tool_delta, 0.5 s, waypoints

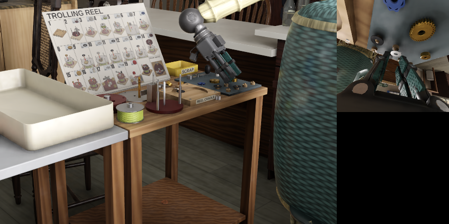R 217 419 1625, 59 73 -35, 52 -1 85, 27. Camera 473, 0 33 95, 100 -1 0

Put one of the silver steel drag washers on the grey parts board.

R508500508500500500498
